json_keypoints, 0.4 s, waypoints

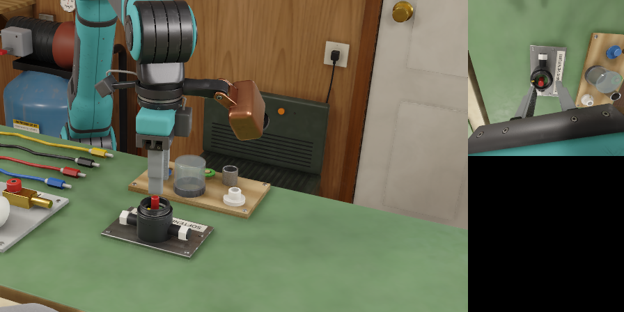R 890 -87 97, 0 0 -100, -87 49 0, 39. Camera 1758 -391 566, -81 40 -42, 42 91 6
{"arm": {"points": [889.9, -86.2, 216.5, 915.4, -100.9, 96.6, 864.4, -72.2, 96.5]}}

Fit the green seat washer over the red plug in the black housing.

{"arm": {"points": [799.1, 6.4, 256.5, 826.6, -2.3, 136.4, 770.7, 15.2, 136.7]}}
